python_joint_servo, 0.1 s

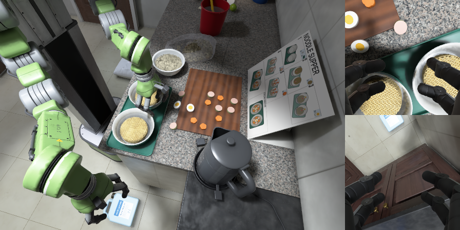R joints 28 1 70 45 132 135 29, 534 -424 914, 16 -5 -99, 28 96 0, 59, tips 18 -38 147, 18 37 147, -18 37 147, -18 -37 147. L joints -36 -11 83 42 42 -131 163, 481 -62 910, 19 -2 -98, -15 -99 -1, 57, tips 18 43 145, 18 -31 132, -18 -33 135, -18 30 132. Torso joints 664. Base. Camera 714 -385 1488, -23 46 -86, 89 45 1
right.servo_j([0.481, 0.013, 1.228, 0.786, 2.296, 2.360, 0.500])
right.gripper.move(0.059)
right.move_thumb(0.018, -0.038, 0.147)
right.move_index(0.018, 0.037, 0.147)
right.move_middle(-0.018, 0.037, 0.147)
right.move_ring(-0.018, -0.037, 0.147)
left.servo_j([-0.626, -0.195, 1.451, 0.733, 0.731, -2.283, 2.839])
left.gripper.move(0.057)
left.move_thumb(0.018, 0.043, 0.145)
left.move_index(0.018, -0.031, 0.132)
left.move_middle(-0.018, -0.033, 0.135)
left.move_ring(-0.018, 0.030, 0.132)
torso.move(0.664)
base.move(0.000, 0.000, 0.000)

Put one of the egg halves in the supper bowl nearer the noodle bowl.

right.gripper.move(0.060)
right.move_index(0.018, 0.038, 0.147)
right.move_middle(-0.018, 0.038, 0.147)
right.move_ring(-0.018, -0.038, 0.147)
left.servo_j([-0.582, -0.240, 1.449, 0.782, 0.667, -2.240, 2.843])
left.gripper.move(0.048)
left.move_thumb(0.018, 0.032, 0.133)
left.move_index(0.018, -0.029, 0.131)
left.move_middle(-0.018, -0.030, 0.131)
left.move_ring(-0.018, 0.030, 0.131)
